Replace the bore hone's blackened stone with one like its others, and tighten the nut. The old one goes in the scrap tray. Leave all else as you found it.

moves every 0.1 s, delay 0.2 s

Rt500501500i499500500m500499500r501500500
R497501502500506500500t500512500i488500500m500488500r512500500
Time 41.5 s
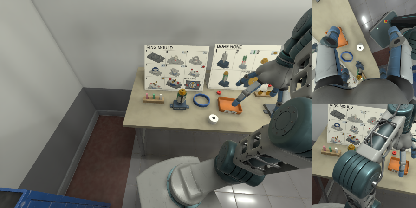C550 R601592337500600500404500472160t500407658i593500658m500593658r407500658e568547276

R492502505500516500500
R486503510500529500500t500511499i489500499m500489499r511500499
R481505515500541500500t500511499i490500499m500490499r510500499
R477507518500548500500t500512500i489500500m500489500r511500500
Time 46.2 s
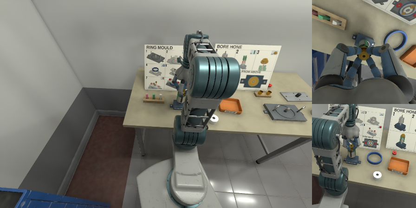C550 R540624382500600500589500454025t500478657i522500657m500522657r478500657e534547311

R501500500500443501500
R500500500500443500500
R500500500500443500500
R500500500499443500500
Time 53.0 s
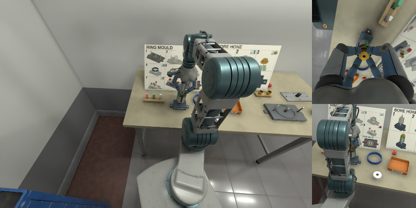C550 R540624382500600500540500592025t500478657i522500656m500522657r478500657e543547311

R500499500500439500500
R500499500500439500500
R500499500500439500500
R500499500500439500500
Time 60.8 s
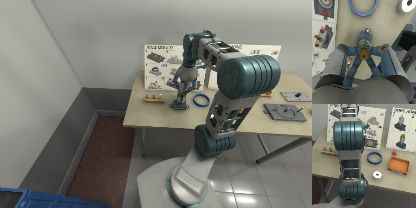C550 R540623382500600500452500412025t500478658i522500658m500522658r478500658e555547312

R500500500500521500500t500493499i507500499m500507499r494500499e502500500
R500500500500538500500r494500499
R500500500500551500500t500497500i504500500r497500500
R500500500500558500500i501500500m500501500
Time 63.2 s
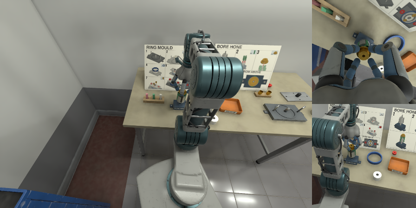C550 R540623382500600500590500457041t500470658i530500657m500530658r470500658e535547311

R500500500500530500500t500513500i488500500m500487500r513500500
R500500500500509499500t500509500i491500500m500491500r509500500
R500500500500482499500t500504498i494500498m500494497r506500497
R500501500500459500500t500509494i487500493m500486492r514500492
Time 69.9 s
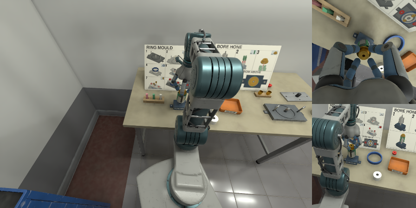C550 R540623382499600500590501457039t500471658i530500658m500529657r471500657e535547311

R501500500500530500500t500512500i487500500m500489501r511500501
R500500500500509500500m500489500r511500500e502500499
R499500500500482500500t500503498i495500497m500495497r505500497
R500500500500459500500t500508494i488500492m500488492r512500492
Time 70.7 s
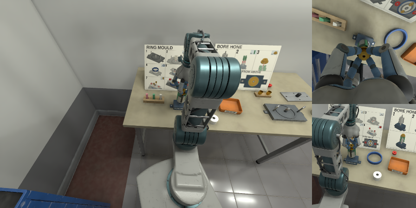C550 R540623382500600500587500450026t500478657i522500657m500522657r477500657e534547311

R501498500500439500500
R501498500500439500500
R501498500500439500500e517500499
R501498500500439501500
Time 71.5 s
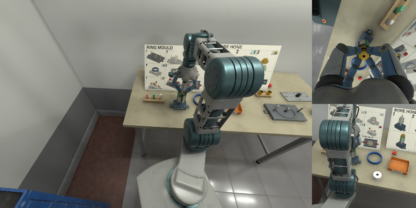C550 R540623382500600500519500598025t500478657i522500657m500522656r478500657e545547311

R501498500500439500500
R501498500500439500500
R500498500500439500500
R500498500500439500500
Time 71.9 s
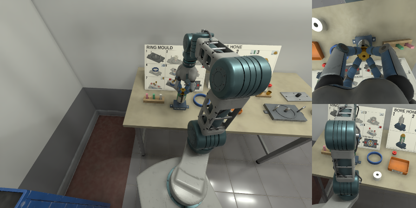C550 R540623382500600500435500576025t500478657i522500657m500522657r478500657e549547311

R501498500500439500500
R501498500501439500500
R500498500501439500500
R500498500500439500500
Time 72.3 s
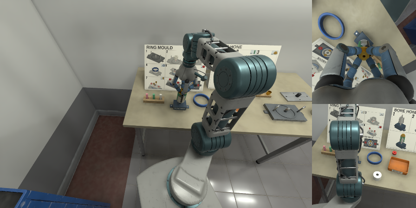C550 R540623382500600500400500497025t500478656i522500657m500522657r478500657e552547312

R500499500500443500500
R500500500500450500500
R500498500500469500500
R500497500
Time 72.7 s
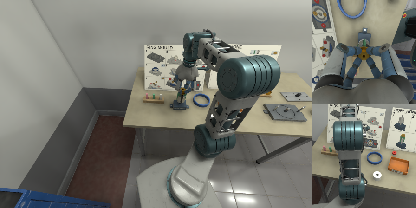C550 R540622382500600500437500423025t500478656i522500657m500522657r478500657e555547312

hold
hold
R500499500
R500499500500500500500
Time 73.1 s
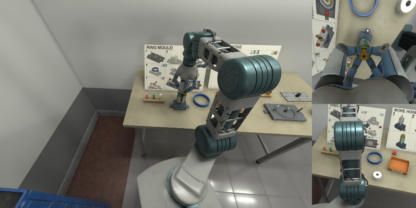C550 R540622382500600500452500412025t500478656i522500657m500522656r478500657e555547312

hold
R499495499
R497488498500501500500
R489487495500504500500
R476494489500510500500
R461504483500515500500
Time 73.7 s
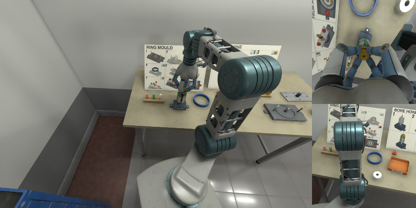C550 R539619382500600500451500413025t500478656i522500657m500522656r478500657e555547311

R450511478500519500500
R449519477500519500500
R454529480500517500500
R467542485499513500500
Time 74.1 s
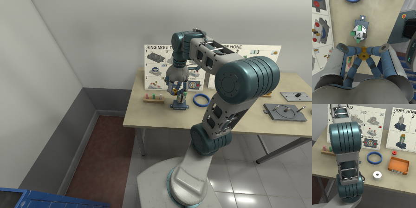C550 R525620375500600500435500424025t500478656i522500657m500522656r478500657e552547309

R482554491499507501500e490501517
R493557496500503501500
R499551499
R499540500
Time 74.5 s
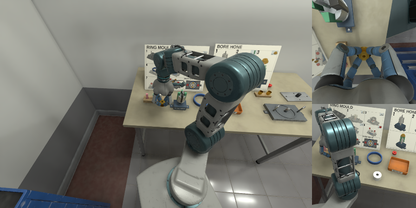C550 R510637369501600500422501438025t500478656i522500657m500522656r478500657e547547312

R500527500i480499489r519499489
R502514500t500506497i490499495m500490495r510499495
Rt500500501i500500501m500499500r500500501
R501495500t500498500i502500500m500502500r498500500
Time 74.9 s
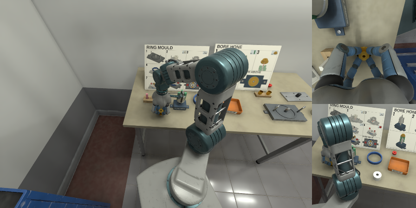C550 R509654368500600500421500439025t500478656i522500657m500522656r478500657e542548320

R500486500t500496500i504500500m500504500r496500500
R501476500500504500500t500492499i508500499m500508499r493500499
R504466501500510500500t500492500i508500500m500508500r493500500
R509462503500520500500
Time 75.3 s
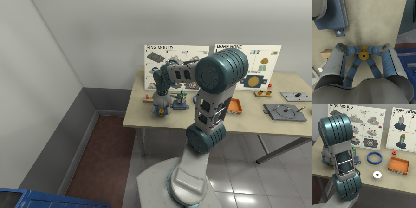C550 R510655368500600500421500439030t500476657i524500657m500524657r475500657e543548319

R515463505499533500500t500498501
R517469505499538500500m500501501
R515477505499536500500
R511486503499528500500
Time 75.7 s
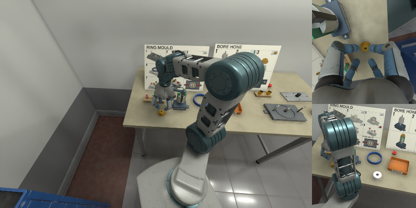C550 R513639370500600501407500464046t500467657i532500657m500532657r468500657e548547312

R508496502500518499500
R504501501500509499500
hold
hold
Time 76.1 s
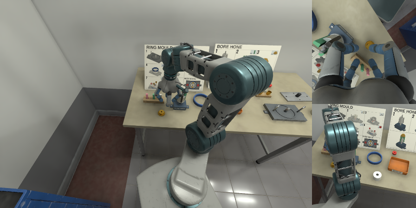C550 R518632371500600500400500505046t500467658i532500657m500533658r468500657e549547309

R501500500500500500500
hold
hold
hold
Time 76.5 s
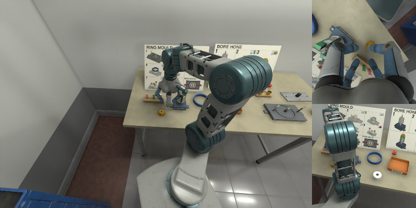C550 R518632371500600500400500507046t500467658i532500657m500533658r468500657e549547309

hold
R499501500
hold
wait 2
Ri501500500r499500501
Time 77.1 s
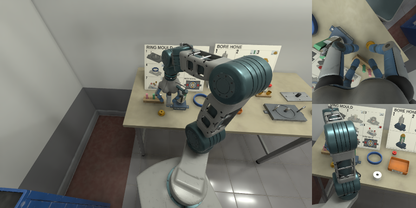C550 R518633371500600500400500507046t500467658i532500657m500533658r468500657e549547309

Rt500491503i514500504m500509503r485500504
Rt500472505i537500506m500528505r459500505
Rt500453503i566500496m500545503r431500494
Rt500453497i569500484m500548498r426500480
Rt500467494i550500481m500537494r446500476
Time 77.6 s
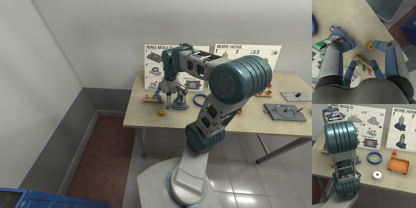C550 R518633371500600500400500507081t500448662i555500663m500549662r443500663e549547309

Rm500521495
Ri514500490m500509497
Ri511500491r496500496
Rt500506500m500495500
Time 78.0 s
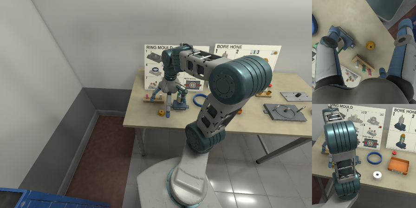C550 R518633371500600500400500507160t500407657i615500646m500592658r379500641e549547309

R501497500t500513500i504500496m500488500
R501493500t500512500m500488500
R502490501t500511500m500489500
R503488501t500512500m500489500
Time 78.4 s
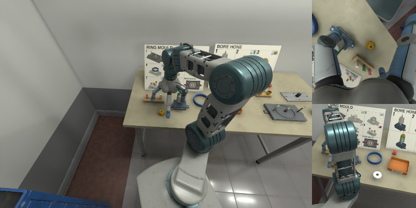C550 R519632371500600500400500507150t500416658i624500638m500585658r376500639e549547309

R506487502t500512500m500489500
R509485503t500511500m500489500
R513485504t500512500m500489500
R517486505t500512500m500489500
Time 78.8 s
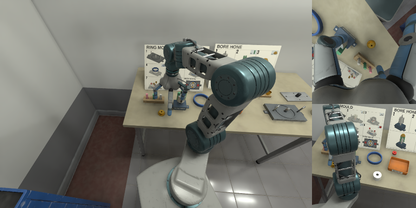C550 R520627372500600500400500507122t500431658i624500638m500572658r376500638e550547307

R520488505t500512500m500489500
R521490506t500512500m500489500
R521492506t500512500m500489500
R520494506t500512500m500488500
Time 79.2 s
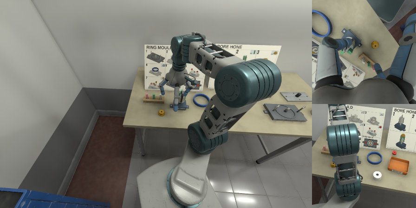C550 R528621374500600500400500507094t500446658i624500638m500559658r376500638e551547306

R517495505t500512500m500488500
R515497504t500513500m500487500
R512500504t500513500m500487500
R510502503t500513500m500487500
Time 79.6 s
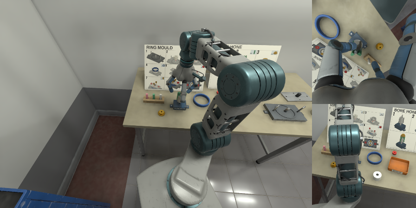C550 R536618376500600500400500507065t500461658i624500638m500546658r376500638e553547306

R506504502t500506500m500486500
R503506501t500506499m500487499
R501506500t500505498i499500501m500493497
R500504500t500503500i501500500m500495500
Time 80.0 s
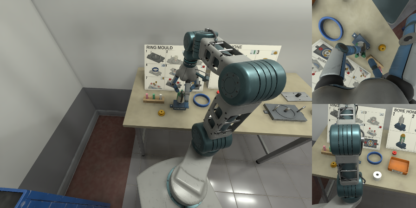C550 R539619377500600500400500507038t500474658i624500638m500532658r376500638e554547307

R500502500t500504498i499500501m500493497r501500500
Rt500499501i501500500m500498501r500500499
Rt500504499i498500501m500495498r501500501
Rt500498501i501500500m500503501r499500499
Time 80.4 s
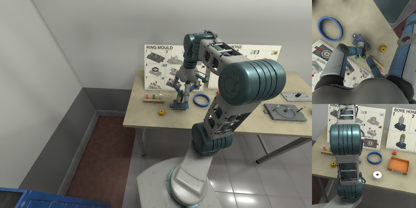C550 R540621377500600500400500507023t500479656i624500638m500521656r377500639e554547307

Rm500502501
hold
hold
R500509500
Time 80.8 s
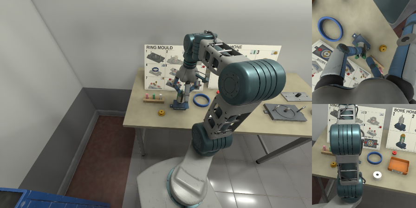C550 R540621377500600500400500507025t500478657i624500638m500522657r376500638e554547307

R500518500
R500520500
R499515500t500504500m500495500
R499509500
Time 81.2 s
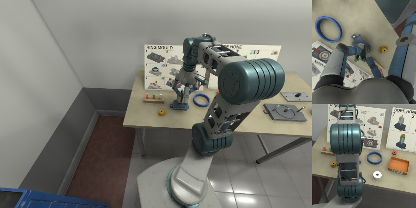C550 R540626377500600500400500507026t500478657i624500638m500523657r376500638e554547307

Rt500504500m500495500
R500501500t500504500m500495500
Rt500504500m500495500
R500501500t500504500m500495500
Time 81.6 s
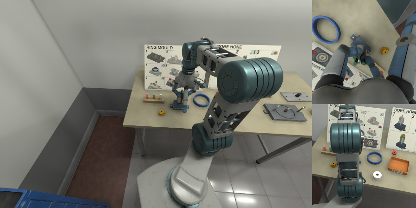C550 R539629377500600500400500507017t500482657i624500638m500518657r376500638e554547308

Rt500504500m500495500
Rt500504500m500495500
Rt500502499m500496498r500500501
Rt500507495i497500503m500487492r502500502
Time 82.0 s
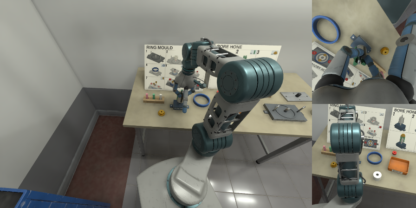C550 R539630377500600500400500507008t500486658i624500638m500513658r376500638e554547309

R500495500t500512492i494500506m500480487r506500505
R500485500t500514492i493500506m500479486r507500506
R500475500i492500506m500480487r507500505e504500496
R500468500i493500505r507500505
